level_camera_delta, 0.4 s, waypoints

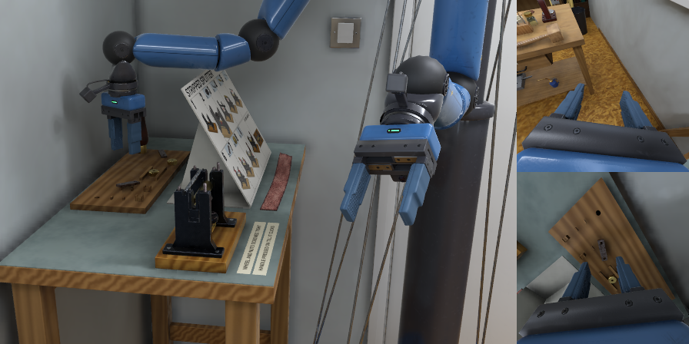R -301 399 1348, 0 100 0, -82 0 57, 47. L 150 283 692, -36 57 -74, -82 18 54, 66. Base. Camera 514, 0 32 95, 100 -1 0

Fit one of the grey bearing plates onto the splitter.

R499524500499500498500 L500500500 B500500500
